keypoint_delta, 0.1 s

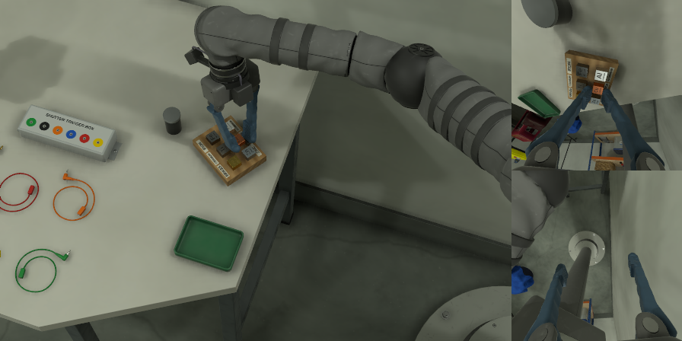R 426 1097 786, 0 100 0, 25 0 97, 124. L -33 1391 810, 11 95 -29, 79 9 60, 21. Camera 1433, 0 88 47, 100 0 0

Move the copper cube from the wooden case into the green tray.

L500503499500501501500501502
